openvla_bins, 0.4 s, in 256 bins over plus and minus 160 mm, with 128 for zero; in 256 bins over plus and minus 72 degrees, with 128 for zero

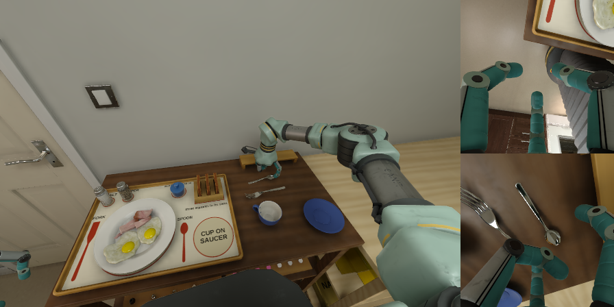R 145 85 808, -1 72 70, 71 -48 51, 81, tips 0 27 100, 52 30 147, -52 30 147. L -480 285 378, -1 76 65, 60 -52 61, 44, tips 0 30 147, 26 -15 147, -26 -15 147. Base. Head -15 40. Camera 651, 0 -76 -65

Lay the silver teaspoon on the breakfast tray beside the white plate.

132 130 131 130 129 126 147 128 128 127 128 128 128 128 128 128 128 128 128 128 128 128 79 128 128 128 128 128 128 128 128 128 128 128 128 128 128
